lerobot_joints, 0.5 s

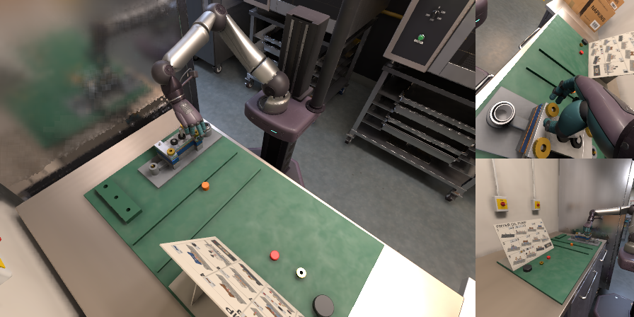R joints 80 56 87 97 -19 74 -80, 442 -87 112, 1 0 -100, 6 100 0, 38, tips 15 20 124, 24 74 126, 6 73 125, -10 40 66, -21 39 59. Torso joints 595. Base. Camera 849 449 817, -47 -38 -79, -65 76 2
{"j1.pos": 80.0, "j2.pos": 55.5, "j3.pos": 86.9, "j4.pos": 96.9, "j5.pos": -19.4, "j6.pos": 74.0, "j7.pos": -79.9, "grip.pos": 40, "thumb_x.pos": 15.3, "thumb_y.pos": 20.5, "thumb_z.pos": 124.0, "index_x.pos": 23.7, "index_y.pos": 73.6, "index_z.pos": 125.5, "middle_x.pos": 6.0, "middle_y.pos": 73.3, "middle_z.pos": 125.2, "ring_x.pos": -9.9, "ring_y.pos": 40.3, "ring_z.pos": 66.3, "little_x.pos": -21.0, "little_y.pos": 39.0, "little_z.pos": 59.2, "t1.pos": 595.5, "forward.pos": 0.0, "left.pos": 0.0, "turn_left.pos": 0.0}

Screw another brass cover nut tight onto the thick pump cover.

{"j1.pos": 71.1, "j2.pos": 59.9, "j3.pos": 86.4, "j4.pos": 89.2, "j5.pos": -22.8, "j6.pos": 89.8, "j7.pos": -94.1, "grip.pos": 40, "thumb_x.pos": 15.8, "thumb_y.pos": 20.9, "thumb_z.pos": 124.1, "index_x.pos": 23.5, "index_y.pos": 73.9, "index_z.pos": 125.5, "middle_x.pos": 5.3, "middle_y.pos": 73.8, "middle_z.pos": 126.0, "ring_x.pos": -10.1, "ring_y.pos": 40.2, "ring_z.pos": 66.0, "little_x.pos": -20.6, "little_y.pos": 39.0, "little_z.pos": 59.4, "t1.pos": 595.5, "forward.pos": 0.0, "left.pos": -0.1, "turn_left.pos": 0.0}
